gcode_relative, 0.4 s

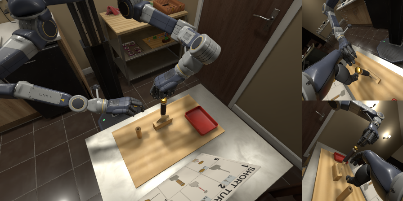R 487 9 973, 24 52 -82, 34 74 57, 43, tips 15 18 124, 24 76 125, 6 76 125, -10 40 66, -21 39 60. L 534 124 1064, 0 0 -100, 42 91 0, 32, tips 16 -25 123, 23 -72 125, 6 -72 124, -10 -40 65, -21 -39 59. Base. Camera 858 -103 1521, -56 28 -78, 49 87 -4

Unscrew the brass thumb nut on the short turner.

T1 G91 G1 X0.0 Y0.0 Z0.0 A0.0 B0.0 C0.0 S43.7
T2 G91 G1 X-0.9 Y0.2 Z-20.6 A0.0 B0.0 C0.0 S37.7
T2 M100 (thumb) -0.5 -0.9 0.8
T2 M100 (index) 0.5 0.9 0.5
T2 M100 (middle) 0.0 1.0 0.0
T2 M100 (little) -0.2 0.0 -0.3
